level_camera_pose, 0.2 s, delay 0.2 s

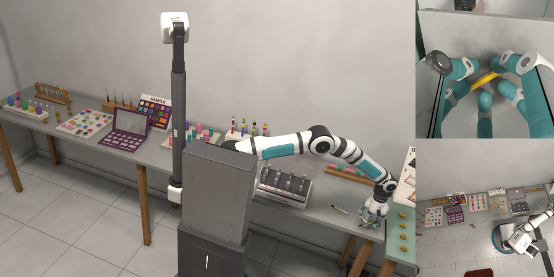R 825 1196 1142, 0 100 0, -28 0 96, 34, tips 0 -24 147, 24 -8 146, 14 20 146, -15 21 146, -24 -8 146. Base. Camera 1219, 2 55 84, 100 -4 0
R706799535500600500472500596034t500500500i500500500m500500500r500500500l500500500 B500500500

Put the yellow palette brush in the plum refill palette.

R707801536500600500472500596015t500510500i490503500m494491500r506491500l510503500
